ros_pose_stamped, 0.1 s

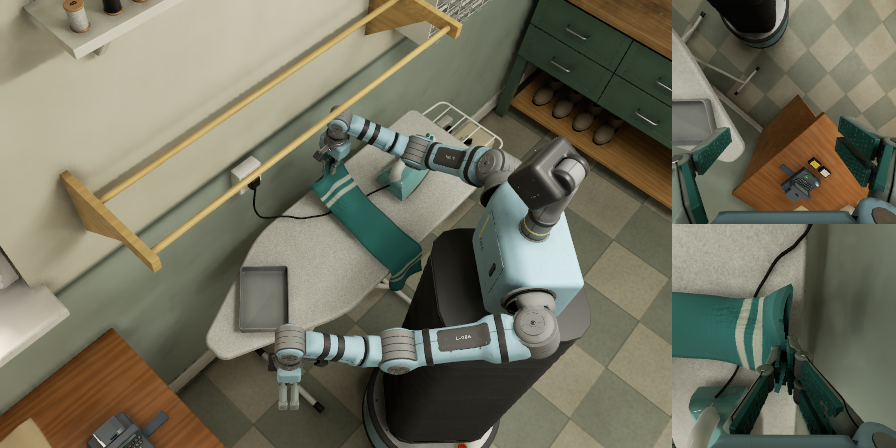R 422 -483 1010, 4 -3 -100, 71 -70 5, 5. L 552 212 1085, 0 0 -100, 0 100 0, 120. Camera 568 733 2571, -8 -54 -84, -100 4 7
right_pose: {position: {x: 0.4216, y: -0.4833, z: 1.0095}, orientation: {x: 0.922, y: 0.386, z: 0.013, w: 0.023}}
right_gripper: {position: 0.0049}
left_pose: {position: {x: 0.5522, y: 0.2121, z: 1.0849}, orientation: {x: 0.000, y: 1.000, z: 0.000, w: 0.000}}
left_gripper: {position: 0.1200}

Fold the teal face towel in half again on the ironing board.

right_pose: {position: {x: 0.4396, y: -0.4997, z: 1.0402}, orientation: {x: 0.923, y: 0.382, z: 0.019, w: 0.039}}
right_gripper: {position: 0.0000}
left_pose: {position: {x: 0.5523, y: 0.2121, z: 1.0850}, orientation: {x: 0.000, y: 1.000, z: 0.000, w: 0.000}}
